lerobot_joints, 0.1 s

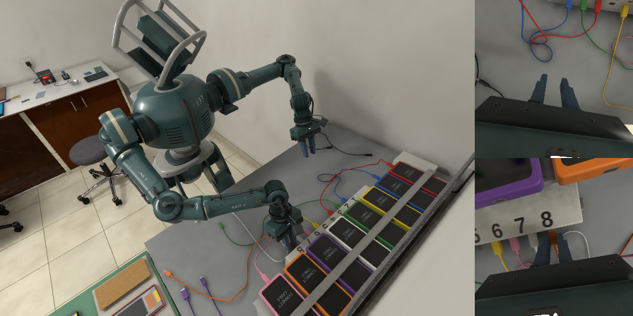R joints 69 -2 -74 62 47 -84 59, 575 49 39, 32 0 -95, 1 -100 0, 15. L joints 53 91 -57 130 77 -70 35, 380 357 121, 34 -4 -94, -12 -99 0, 27. Torso joints 376. Base. Camera 819 -256 766, -63 40 -66, 60 79 -10
{"right_j1.pos": 68.7, "right_j2.pos": -1.7, "right_j3.pos": -73.5, "right_j4.pos": 61.5, "right_j5.pos": 47.2, "right_j6.pos": -84.1, "right_j7.pos": 58.9, "right_grip.pos": 13, "left_j1.pos": 53.5, "left_j2.pos": 91.3, "left_j3.pos": -57.1, "left_j4.pos": 130.3, "left_j5.pos": 76.7, "left_j6.pos": -69.9, "left_j7.pos": 34.7, "left_grip.pos": 24, "t1.pos": 376.1, "forward.pos": 0.0, "left.pos": 0.0, "turn_left.pos": 0.0}

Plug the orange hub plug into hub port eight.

{"right_j1.pos": 69.0, "right_j2.pos": -2.6, "right_j3.pos": -73.4, "right_j4.pos": 59.0, "right_j5.pos": 46.7, "right_j6.pos": -82.5, "right_j7.pos": 57.8, "right_grip.pos": 0, "left_j1.pos": 53.4, "left_j2.pos": 91.0, "left_j3.pos": -57.2, "left_j4.pos": 130.0, "left_j5.pos": 76.7, "left_j6.pos": -70.0, "left_j7.pos": 34.5, "left_grip.pos": 24, "t1.pos": 376.1, "forward.pos": 0.1, "left.pos": 0.2, "turn_left.pos": 0.0}
